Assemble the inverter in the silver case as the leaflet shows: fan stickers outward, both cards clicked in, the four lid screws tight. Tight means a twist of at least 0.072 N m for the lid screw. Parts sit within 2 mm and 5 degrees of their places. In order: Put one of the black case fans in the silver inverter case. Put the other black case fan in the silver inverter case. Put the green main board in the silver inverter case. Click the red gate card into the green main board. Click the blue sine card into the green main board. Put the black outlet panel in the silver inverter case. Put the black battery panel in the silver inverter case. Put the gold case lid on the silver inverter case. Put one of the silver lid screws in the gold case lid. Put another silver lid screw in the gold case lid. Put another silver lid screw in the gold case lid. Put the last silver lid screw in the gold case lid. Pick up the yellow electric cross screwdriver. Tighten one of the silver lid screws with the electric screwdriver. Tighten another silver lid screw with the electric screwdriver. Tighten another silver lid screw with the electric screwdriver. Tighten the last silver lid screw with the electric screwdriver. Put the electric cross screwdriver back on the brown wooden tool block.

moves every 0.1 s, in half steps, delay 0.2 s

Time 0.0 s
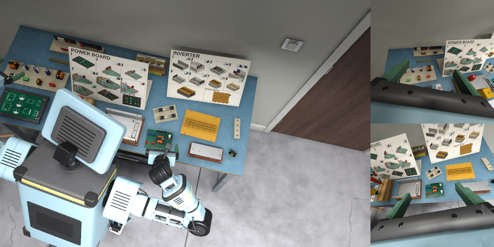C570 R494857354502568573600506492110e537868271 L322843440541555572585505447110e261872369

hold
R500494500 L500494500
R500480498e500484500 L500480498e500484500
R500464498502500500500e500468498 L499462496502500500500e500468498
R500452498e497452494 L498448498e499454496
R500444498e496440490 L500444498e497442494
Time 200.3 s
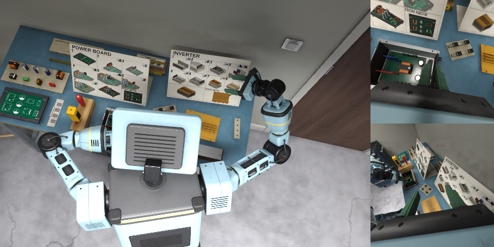C570 R561827422425557533540500592064e619854354 L450902397517577562596500473013e368855347

R447546535500476500500 L417450502508514497500e425464405
R465576508502486500500 L417450502508514497500e437470401
R482592487 L419452502508514497500e446472400
R492594477 L417450504508514497500
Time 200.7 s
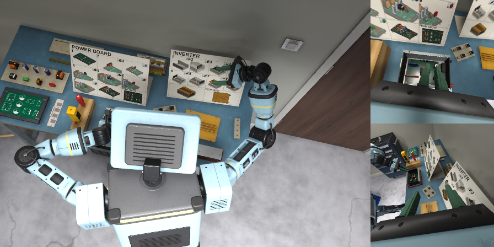C570 R551836428421557520525500597064e610859364 L434893398524573564593500464013e352848327

R494598475 L416450504508516497500
R494598475 L414450504508516497500
R493598473 L416452504508514497500
R493596473 L417450504507514495500
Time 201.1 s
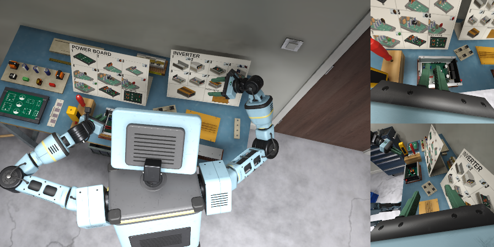C570 R549858423421557521525500597064e616869352 L415882398533569564589500454013e344843306

R492598475 L416450504507514495500
R492596475 L416450504508516497500
R494598475 L415452502508516497500
R494596475 L417452502507514495500
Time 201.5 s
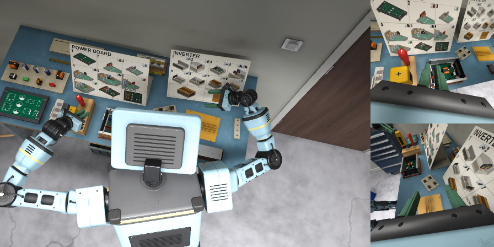C570 R547879417420557521525500597064e620875340 L396871398543564564583500445013e342842292

R491598473 L417452504507514495500
R491598473 L423454503507514495500
R494596475 L440464502506512497500
R494592477 L458474501504508499500
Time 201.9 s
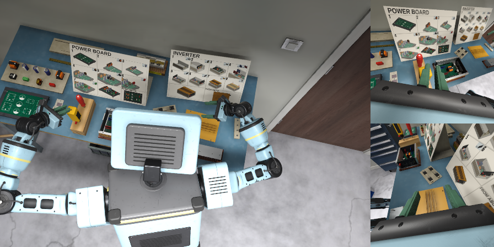C570 R546900411420557521525500597064e621882330 L378860399552559562577500436013e342841289

R495574481 L480488501502504500500
R495552485
R499528492
R500508498
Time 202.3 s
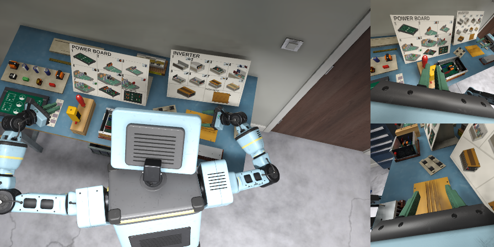C570 R544918406420557520525500597064e619887325 L373857399555557561574500433013e342841289

hold
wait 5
L498500500
hold
hold
